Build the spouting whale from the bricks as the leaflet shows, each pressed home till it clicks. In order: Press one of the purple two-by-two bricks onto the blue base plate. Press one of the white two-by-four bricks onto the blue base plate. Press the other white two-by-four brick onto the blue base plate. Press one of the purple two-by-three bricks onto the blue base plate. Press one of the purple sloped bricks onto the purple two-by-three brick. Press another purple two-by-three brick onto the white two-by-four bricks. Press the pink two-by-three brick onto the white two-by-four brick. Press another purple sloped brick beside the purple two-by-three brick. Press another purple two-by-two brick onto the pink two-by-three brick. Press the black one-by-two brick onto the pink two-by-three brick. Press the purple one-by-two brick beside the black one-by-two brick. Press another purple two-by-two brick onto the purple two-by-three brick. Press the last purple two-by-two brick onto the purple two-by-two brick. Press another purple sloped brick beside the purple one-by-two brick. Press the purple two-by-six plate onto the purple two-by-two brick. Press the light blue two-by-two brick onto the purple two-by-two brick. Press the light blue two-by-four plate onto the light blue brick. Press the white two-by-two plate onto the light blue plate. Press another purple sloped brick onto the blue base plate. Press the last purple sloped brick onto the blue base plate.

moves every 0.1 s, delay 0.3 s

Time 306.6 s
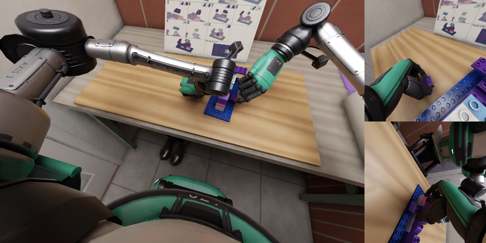C561 R547587322455587518461499408032t514514624i515579625m507544571r490541562l478540557e605557263 L512596338522594527579500438016t515475625i515432625m506457574r490460566l478461560e440536316

R501493451493500485500l501499501e516484486 L505490500500520500500m500500497r500500497
R502493451492500485500m500500501e512488488 L507492500500520500500m500500497r500500497l501499498
R502494453493500486500e509493489 L508493500500520500500t502479494m500500497r500500497l500500498
R502497460494500488500e506495491 L509494500500520500500
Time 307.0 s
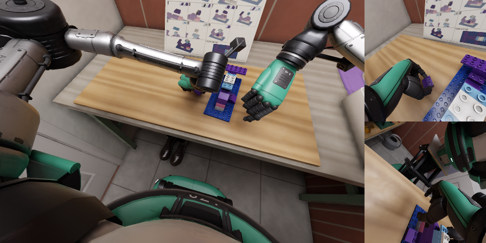C561 R549583300478597510460500408032t514514624i515579625m507543574r490540566l478540559e615550254 L514591338528594520559500419013t515473624i515433625m507457570r490460562l479461556e432530315

R501501470495499491500 L510495499500520500500m500500497r500499497l500500498
R500504483497500495500 L511496500500520500500
R500506493498500498500 L511498500500520500500
R500505498 L511498500500520500500m500499498r499499499l500499499
